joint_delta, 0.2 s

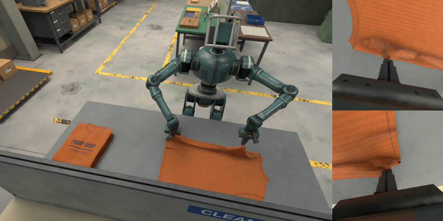R joints 84 36 -114 80 -76 76 -140, 444 -223 864, -33 0 -94, -1 -100 0, 4. L joints 88 49 -104 97 -93 74 -133, 473 248 933, 0 0 -100, -2 -100 0, 3. Torso joints 459. Base. Camera 1263 -160 1906, -71 -10 -70, -17 98 3

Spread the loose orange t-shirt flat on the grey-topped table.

R519531496563479486535496 L523536507567504526527497 B500500500
